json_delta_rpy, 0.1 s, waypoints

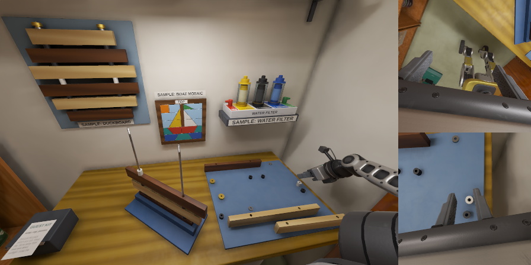R 258 -727 85, 59 -11 -80, -20 -98 -1, 31. L 330 219 446, 0 0 -100, 0 -100 0, 110. Base. Head -32 29. Camera 117 -48 579, 74 -47 -48, -53 -85 0

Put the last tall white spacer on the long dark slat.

{"right": {"position": {"x": 0.8, "y": -1.8, "z": -26.0}, "rotation": {"roll": -0.1, "pitch": 0.1, "yaw": -0.1}}, "left": {"position": {"x": 0.0, "y": 1.1, "z": -0.2}}, "base": {"forward": 0.0, "left": -0.1, "turn_left": 0.0}, "head": {"pan": -0.3, "tilt": 0.5}}
